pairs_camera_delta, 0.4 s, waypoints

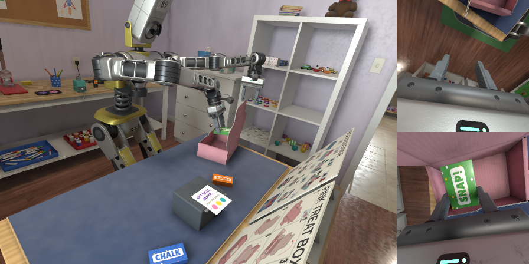R 108 -17 1012, 22 94 26, -42 33 -84, 57. L 267 -169 1104, -11 91 41, -91 -26 33, 56. Base. Camera 494, 11 -91 -41

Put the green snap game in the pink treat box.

R: position x=+3 y=+58 z=+33 rotation rx=+2.8 ry=-3.1 rz=+5.2 grip=-2 | L: position x=+0 y=+0 z=+0 | base forward=+0 left=+0 turn_left=+0.0
